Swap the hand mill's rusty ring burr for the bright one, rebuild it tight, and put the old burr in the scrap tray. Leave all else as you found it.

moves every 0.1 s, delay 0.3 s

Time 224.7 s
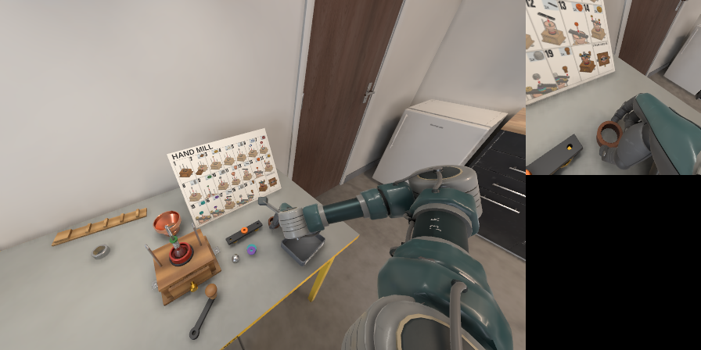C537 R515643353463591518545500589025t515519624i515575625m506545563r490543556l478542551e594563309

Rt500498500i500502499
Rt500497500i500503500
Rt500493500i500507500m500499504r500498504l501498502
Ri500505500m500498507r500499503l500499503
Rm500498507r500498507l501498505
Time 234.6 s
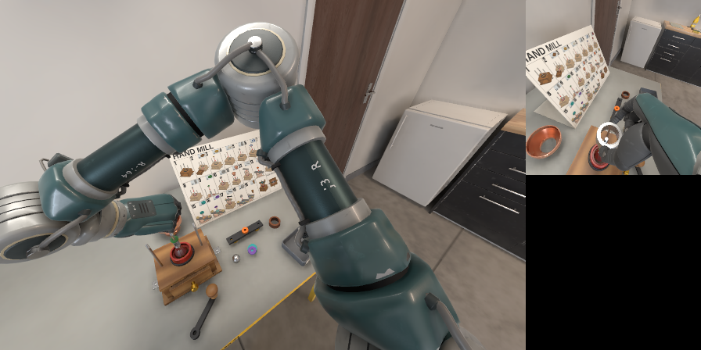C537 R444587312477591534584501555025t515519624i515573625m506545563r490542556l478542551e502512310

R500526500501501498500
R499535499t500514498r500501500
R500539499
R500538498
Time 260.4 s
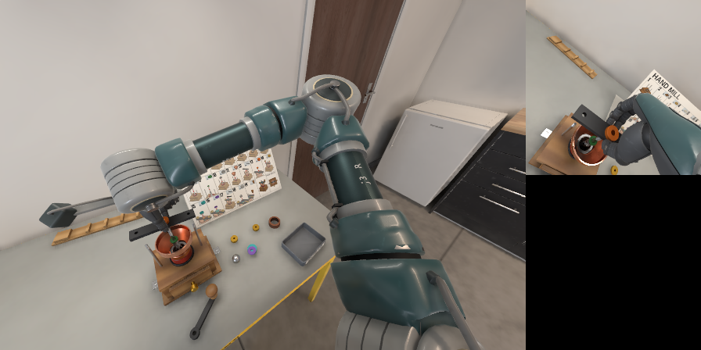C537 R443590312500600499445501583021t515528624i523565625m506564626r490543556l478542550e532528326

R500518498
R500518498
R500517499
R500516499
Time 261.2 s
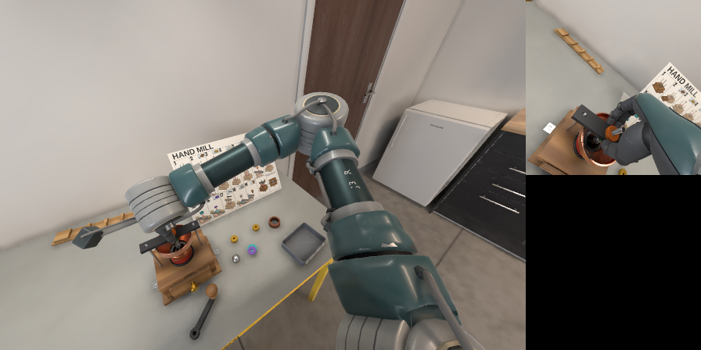C537 R443603313500600499441501581021t515528624i523565625m506564626r490543556l478542550e531535329

Rt500507498i500497499m500496498
Rt499500500i499500500m500499500
R500500499t500499500i500501500m500501500
Rt500499500i500502500m500502500
Rt500498500i500502500m500502500
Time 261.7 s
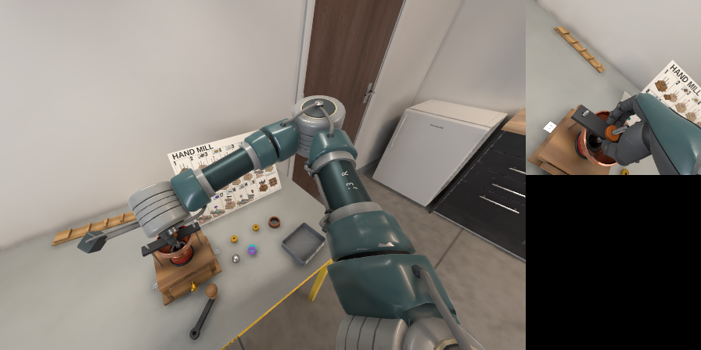C537 R443605313500600499441501581022t516527624i524565625m507564625r490543556l478542550e530536329

Rt500498500i500503500m500503500
Rt500494500i500506500m500507500r500498503l500499503
Rt500495500r500499503
Rr500498506l501498506
Rr500499504l501499503
hold
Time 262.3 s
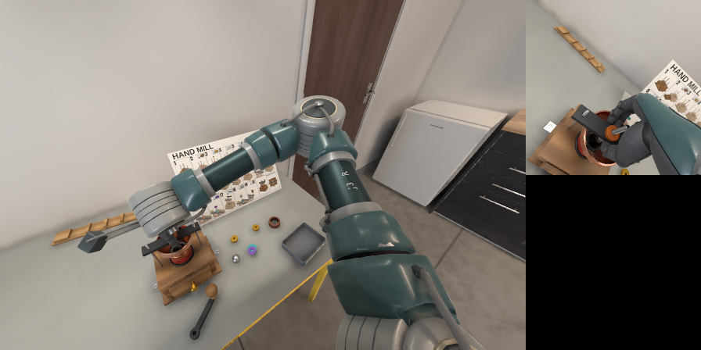C537 R443606313500600499441501581030t515524624i524570625m507569625r490543556l478541551e530536329

R499498499r500500502l500500502
R500491499r500500502l500500503
R500479499r500500502l500500502
R508473504r500500502l501500502e517485496
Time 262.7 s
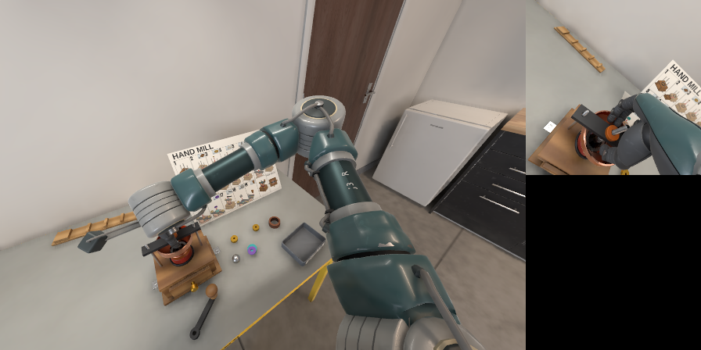C537 R443605313500600499441501581038t515520624i524573625m507573625r490541562l478540556e530536329

R520476512
R534485520500501500500
R543495527r500499501
R545506529500501500500
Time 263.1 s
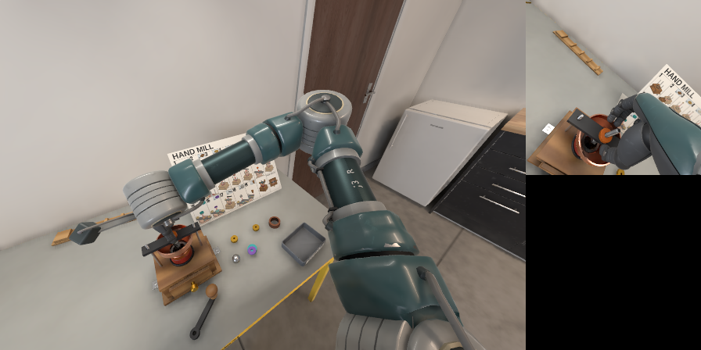C537 R444599314500600499441501581038t515520624i524573625m507573625r490541564l478540558e533533328

R543518527501501500500
R539529524e546524493
R535536522500501499500e540523492
R533539521500502499500
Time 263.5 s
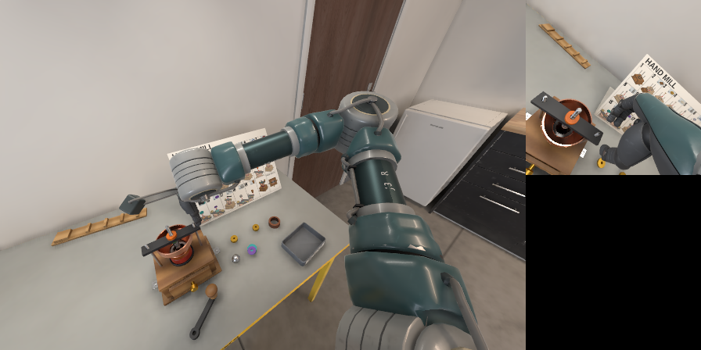C537 R460596324500600499442500581038t515520624i524573625m507573625r490540566l479539559e554535327

R533540521
R534540520
R534540520500501500500
R532538520
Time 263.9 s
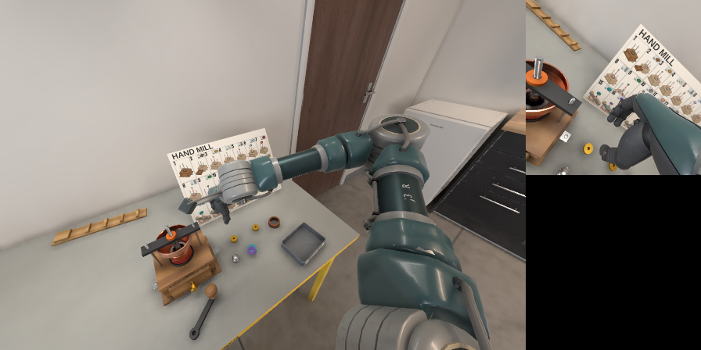C537 R474609333500600499443501582038t515520624i524573625m507573625r490540566l479539559e570545324

R530536519
R525531516501501500500
R519523511
R511514507
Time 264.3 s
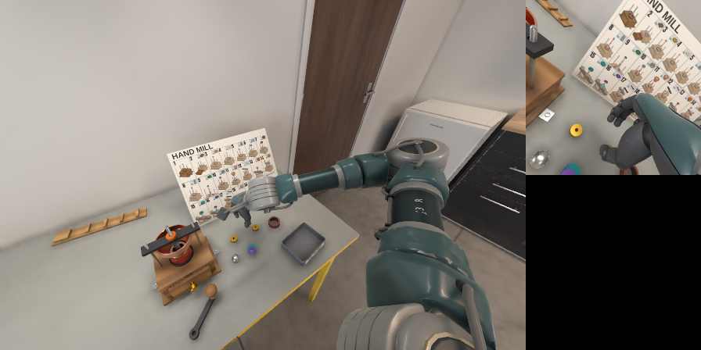C537 R488626342500600499445501583038t515520624i524573625m507573625r490540566l479539559e582554319

R505505502
hold
hold
R499499499
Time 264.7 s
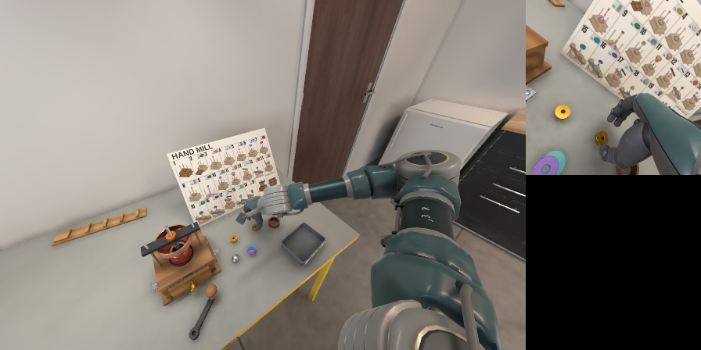C537 R496636347500600500445500584038t515520624i524573625m507573625r490540566l479539559e587558315

R499501499
R499509499
R499518498
R500521498
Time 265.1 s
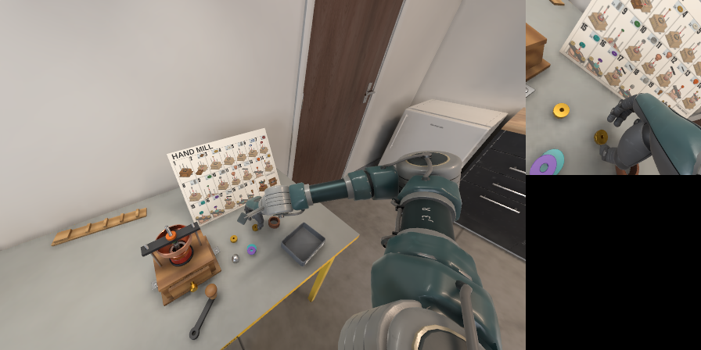C537 R496636348500600500445500584038t515520624i524573625m507573625r490540566l479539559e587558315

R500518498
R500510499
hold
hold
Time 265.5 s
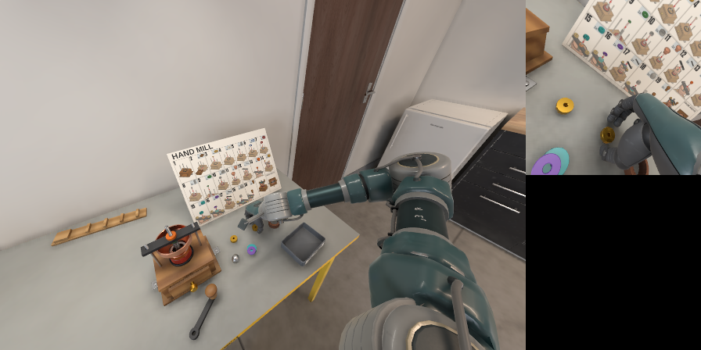C537 R496643347500600500445500584038t515520624i524573625m507573625r490540566l479539559e586560316

Rt500503500i500498500m499497500
Rt500508500i500492500m499492500
Rt500512500i500488500m500488500
Rt500506500i500495500m500496500
Rt500506499i499498499m500498499r500500499
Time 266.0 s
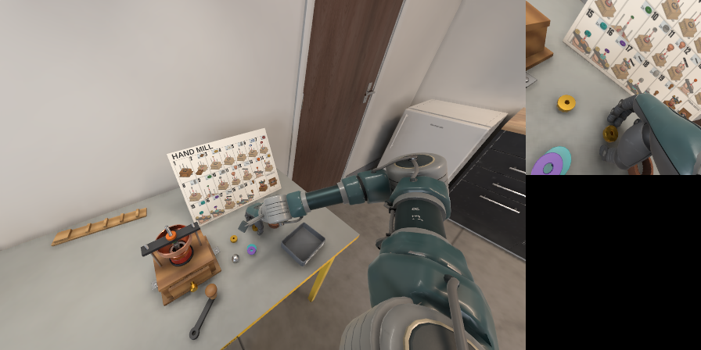C537 R496645347500600500445500584038t515520624i524573625m507573625r490540566l479539559e585560317

Rt501511497i499497499m500496498r500500497l500500498
Rt501517495i499493498m500492497
Rt501515495r500500497l501500497
R499498498t501515496i499491498m499492498r500500497
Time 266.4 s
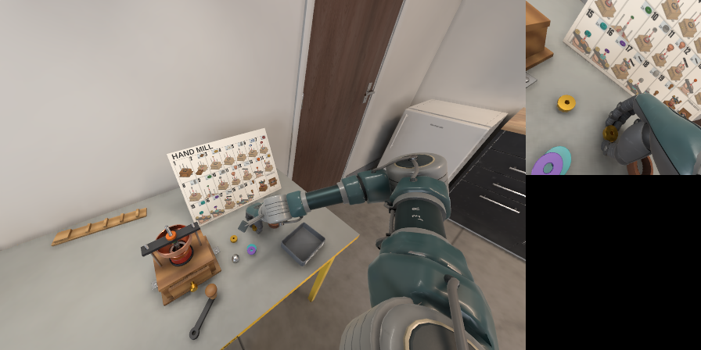C537 R496644347500600500445500584022t515527625i524565625m506565625r490540566l479539559e585560317

R499487498t501512497i499492498m499493498l501501498
R497474497500499500500t500509498i499494498m500494498r500500497l500500498
R489464492500497500500m500495498l500500498
R479460485500494500500r500501497l500500498
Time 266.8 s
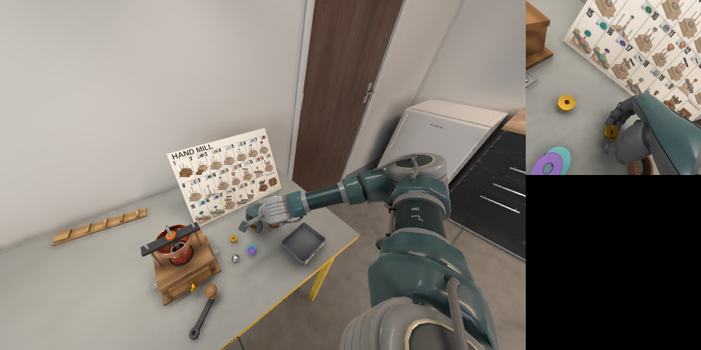C537 R496644347500600500445500584019t515530624i524564625m506564625r490540562l479540556e585560317

R470457480500491500500t501512497r500501497l500501498
R467457478500490500500t501514496i499494498m500494497l500501498
R466457477500490500500t501515495i499493498r500501498l500501498
R467457477500490500500t501516495m500493497
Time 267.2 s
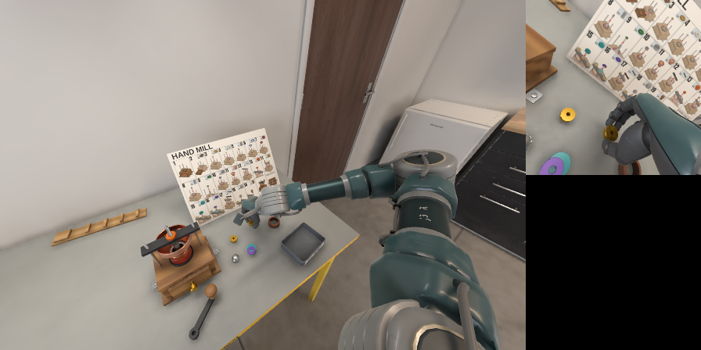C537 R492632345500600500442500581019t515529624i524563625m506563625r490540559l479540554e585557316

R467457477500490500500r500501499l500501499
R467458477500490500500i499492498r499502499e475475509
R466458477500490500500e473473508
R465460477500490500500
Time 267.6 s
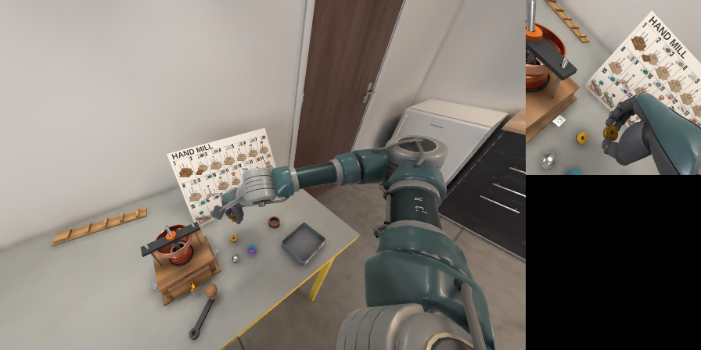C537 R481617337500600500432500574019t515530624i524564625m506563625r490541557l478541552e578551321

R465470476500490500500
R467483477500490500500
R476497483500493500500
R486507489500496500500
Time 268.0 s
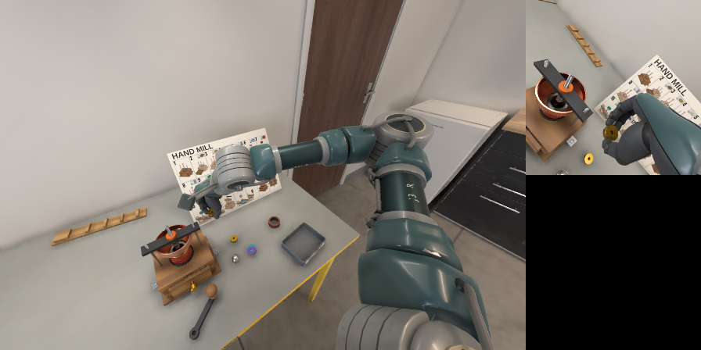C537 R466598328500600500422500562019t515530624i524564625m506563625r490543556l478542551e567541324

R494507495500498501500t500510498i499495499m500495499
hold
R500500499
Rt501510497m500495498
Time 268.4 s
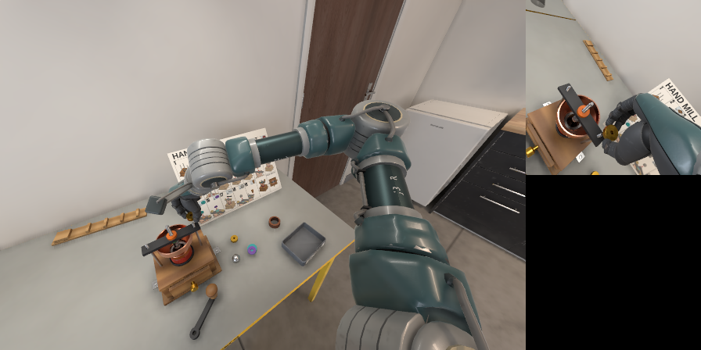C537 R456595321501600500416501554019t515530624i524564625m506563625r489543556l478542551e557538327

hold
hold
R500503498
R500508498
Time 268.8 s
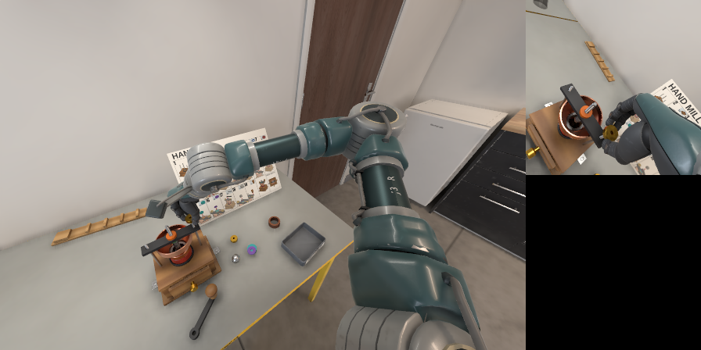C537 R455596321500600500415500553019t515529624i524564625m506564625r489543556l478542551e557538327

R500511498
R500511498500501500500
R500507499500509500500
R500504498500518500500
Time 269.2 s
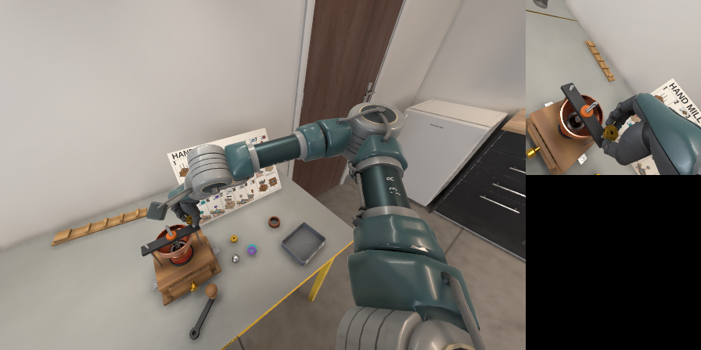C537 R455598321500600500415500553019t515529624i524564625m506564625r489543556l478542551e557539328

R499501498500528500500e478491503
R499500498500533500500
R499499499500524500500t501512497i499494498m499494497
Rt502514496i499493498m499493497
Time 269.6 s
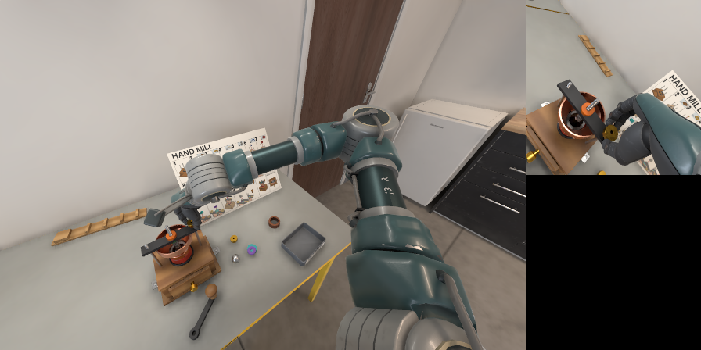C537 R455601320500600499422500563019t515529624i524564625m506564625r489543556l478542551e554540328

R500499499t503516496m500492497
hold
hold
Rt501508498i499496499m500496499
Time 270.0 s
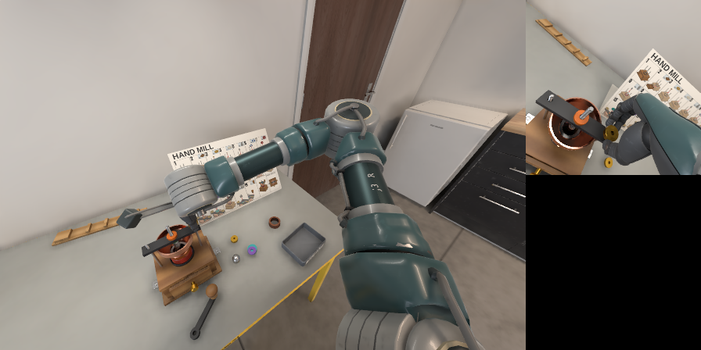C537 R455602320500600499445500584019t514529624i524563625m506564625r489543556l478542551e546538329

R500498501t499500500i500499500m499500500
R505498511t500499500i500501500m499501500
R506499519t500499500i500502500m500502500
R490500506t500500499i500503500m500503500
R472500485t500500499i500504500m500503500
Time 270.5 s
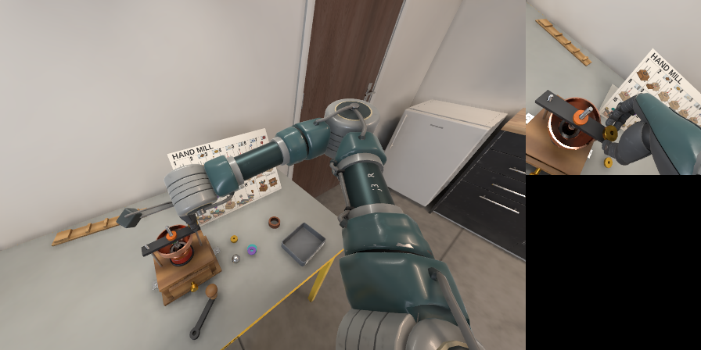C537 R455601321500600499445500584021t514527625i524564625m506564625r489543556l478542551e546538329

R478500469t502498500i500504500m500504500
R499500470t512504500
R526500492t506504500i500502500r500499501l500499501e526499497
R537499515t502501500r500499502l500500503
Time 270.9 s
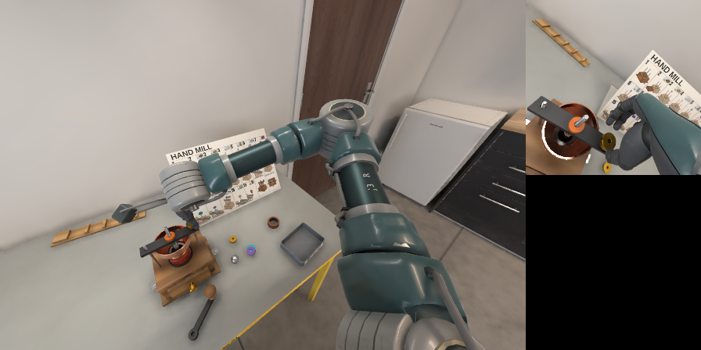C537 R450601321500600499445501584034t506518624i524567625m506567625r489543556l478542551e542538329

R524500527t499500500r500498506l501498505
R499501524t499500500
R472500504r500499504
R461500482r500499503l501499502
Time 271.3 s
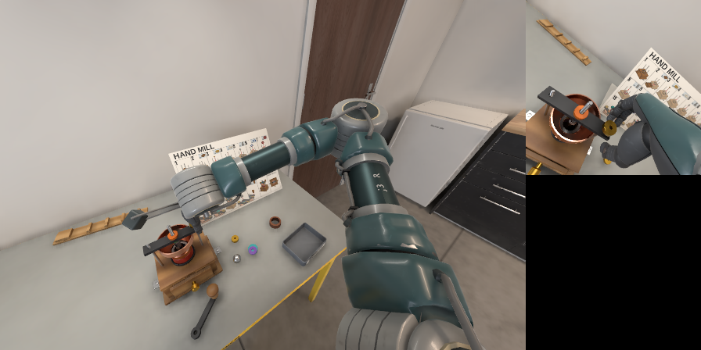C537 R460601321499600500445500584034t516523624i525574626m506571626r490542557l478542553e549537329

R478500470r500500502l501499502
R502499473t508507500r500500502l500500502
R528500494r500500502
R537499515t501501500r500500502l500500501e544504495
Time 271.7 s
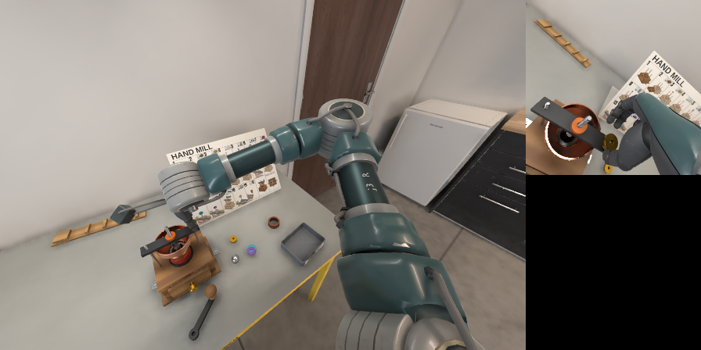C537 R450601321500600499445501583037t511518625i524570625m506570625r490540563l479539557e543538329

R523500527
R499500523
R472500504
R462501483l501500501
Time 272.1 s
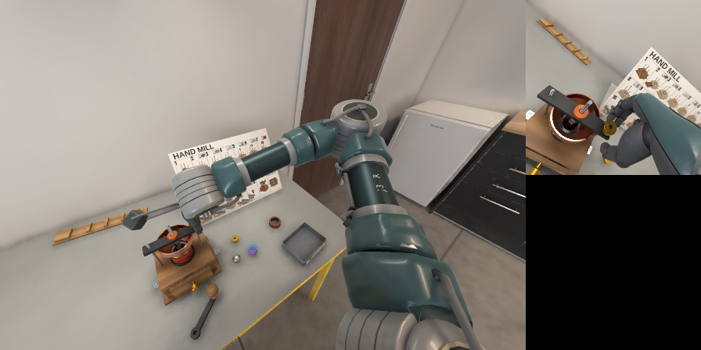C537 R460601321499600500445500584034t515523624i525574626m506571626r490540565l478539559e549538329

R478500471
R502499473t507507500
R528499493t502503500m500501500
R537499515t500501500
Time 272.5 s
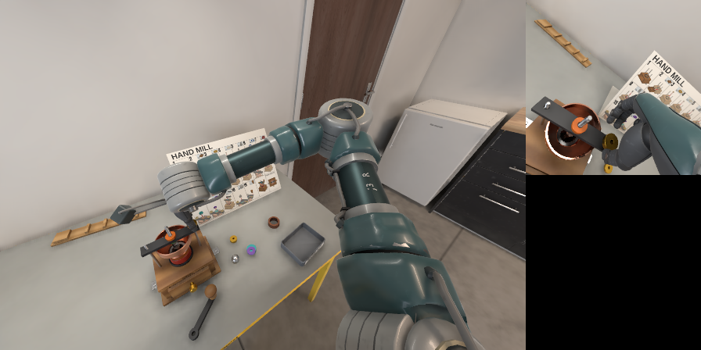C537 R450602321500600499445501583036t512518625i524570625m506570625r490540566l479539559e543537329

R523500528e533505496
R499501524m500496499
R472499504
R462500482
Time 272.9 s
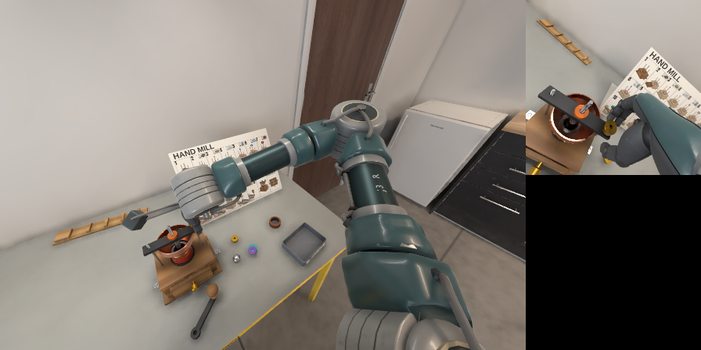C537 R460601321499600499445500584035t516524624i525574626m506572626r490540566l479539560e549538329

R478500471t501500500
R502500474t507507500
R528500494
R537499515
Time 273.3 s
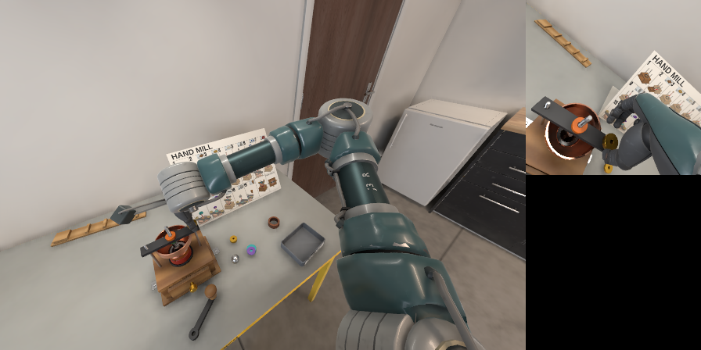C537 R450601321500600499445501583036t511519625i524570625m506570625r490540566l479539560e543537329

R523500527e533504496
R499500524
R472499504t500499500
R462501482
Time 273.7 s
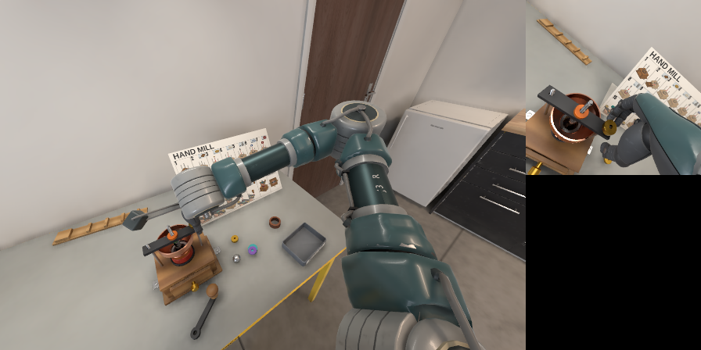C537 R460602321499600499445500584034t515524625i525574626m507572625r490540566l479539560e549538329

R478500470t501500500
R501499473t507507499
R528499494
R537499516t500501500
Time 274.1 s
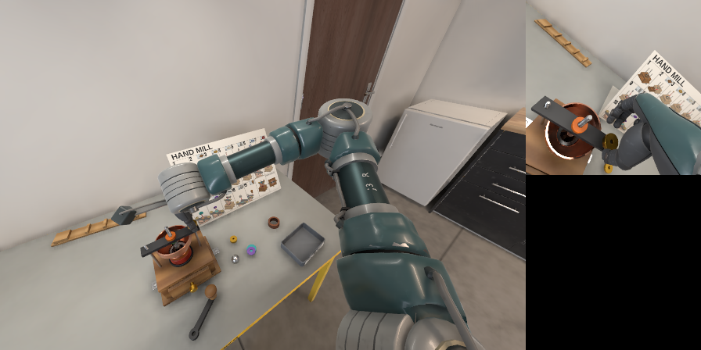C537 R452602322500600499445501584038t509517625i524570625m506570625r490540566l479539560e542537329

R523500528
R499501524
R472500503e474495503
R462500482e457492503
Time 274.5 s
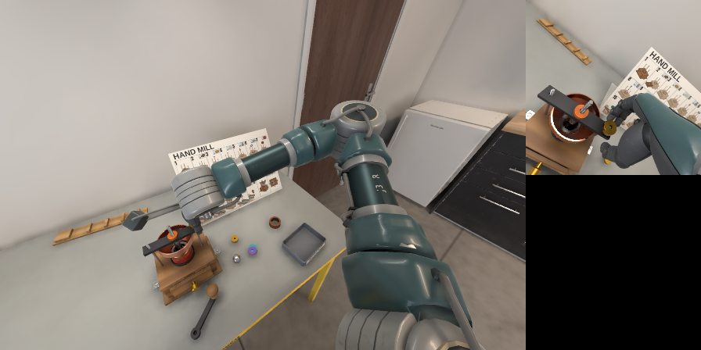C537 R460602321499600499445500584034t515523624i525574626m507572625r490540566l479539560e549538329

R478499470e468491500
R502499474t507507500e494496499
R528500494
R537499515t501501500
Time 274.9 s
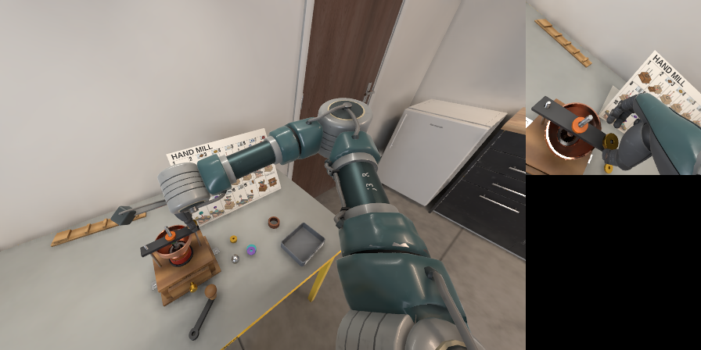C537 R450602321500600499445501583036t511519625i524570625m506570625r490540566l479539560e542537329

R523500527
R499500524
R472500504
R462500483
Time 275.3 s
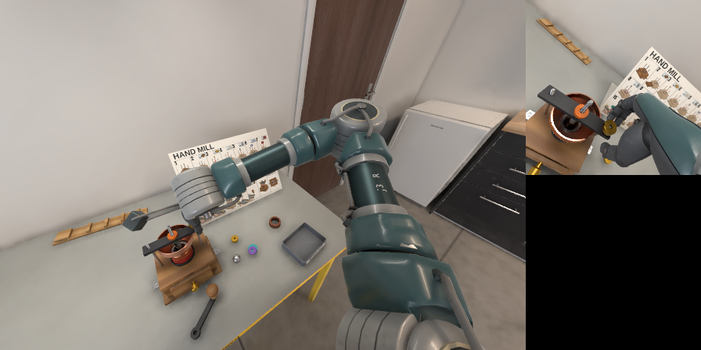C537 R458602319499600500445500584035t515524625i525574626m507574626r490540566l479539560e549537329

R478500470t501500500
R502499473t507507499
R527500494e526499497
R537499516t500501500
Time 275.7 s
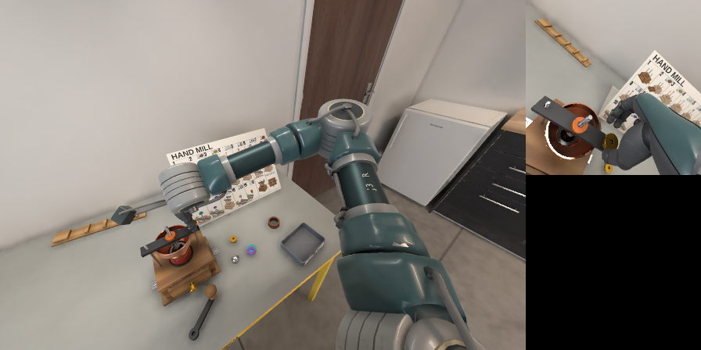C537 R452602322500600499445501584038t509517625i524570625m506570625r490540566l479539560e542538329

R523500527
R499500524
R472500504
R462500482
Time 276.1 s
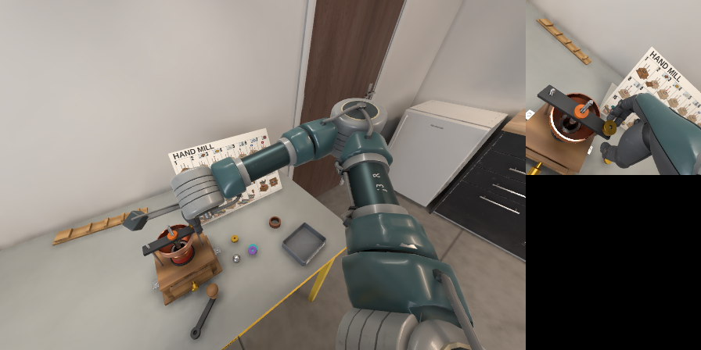C537 R460602321499600499445500584034t516524624i525574626m507572625r490540566l479539560e549537329

R478500470
R501499473t508507500
R528500494t502503500
R537499515t500501500e546505496
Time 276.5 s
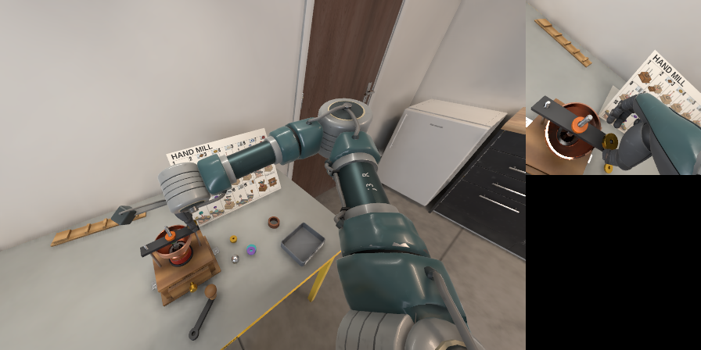C537 R450602321500600499445501583037t511519625i524570625m506570625r490540566l479539560e543537329

R523500527e533504496
R499500524
R472500504
R462501483
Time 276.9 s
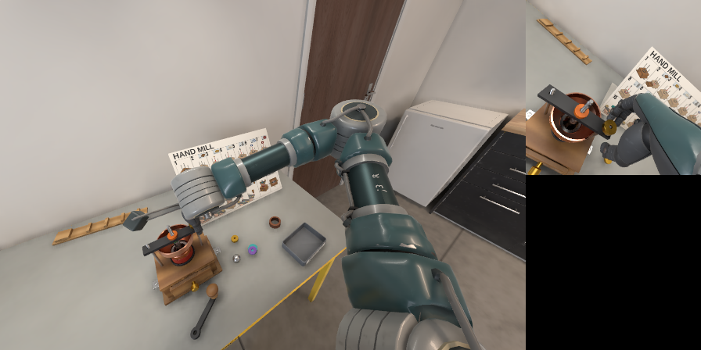C537 R460602321499600499445500584034t515524625i525574626m507572625r490540566l479539560e549538329

R478500470t501500500
R498499471t508507499
R510499482
R507499493t501501500
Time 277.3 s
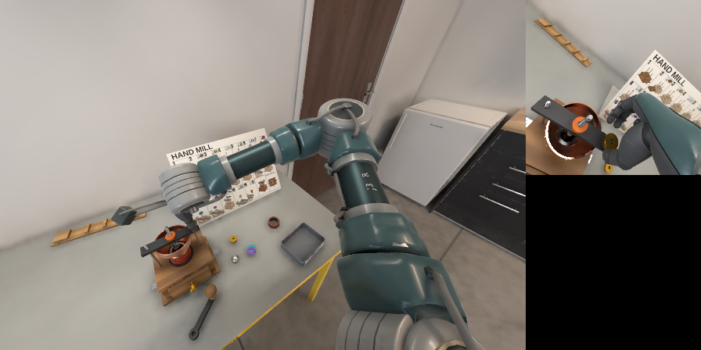C537 R450602321500600499445501583037t511518625i524570625m506570625r490540566l479539560e542537329

hold
hold
hold
hold
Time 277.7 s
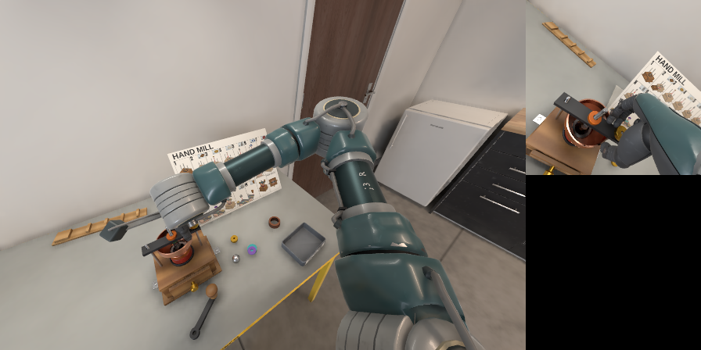C537 R452602315499600499445500584032t516524624i524570625m507571625r490540566l479539560e540537330

hold
R501500498
Rm499498500
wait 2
R518500511
R532500523m499497499
R525501529m499494499e536505496
